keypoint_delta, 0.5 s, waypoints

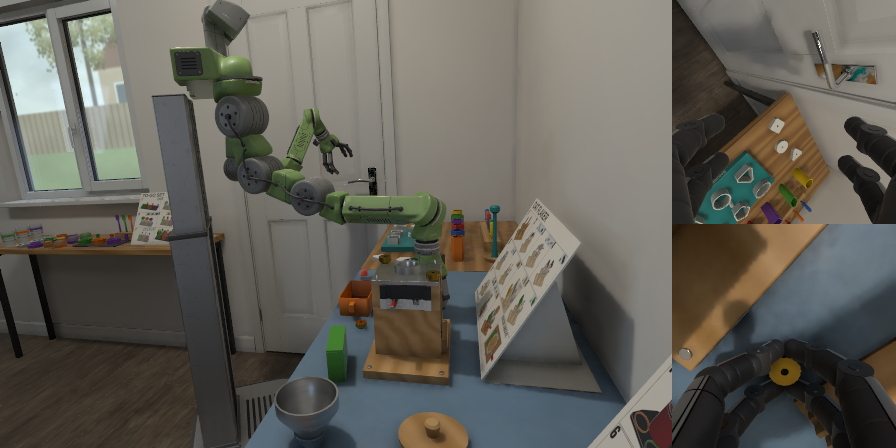R 198 450 974, 0 100 0, -51 0 86, 0, tips 18 -6 147, 18 7 148, -18 8 147, -18 -7 147. L 12 138 1911, 44 81 39, 61 -59 54, 98, tips 19 57 147, 18 -57 147, -18 -57 147, -18 57 147. Base. Camera 466, -2 21 98, 100 8 0

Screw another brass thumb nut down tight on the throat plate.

R500487500502501496498501503t500506498i500491496m500494497r500506497 L500500500503498502498503497t500500500i500500500m500500500r500500500 B500500500
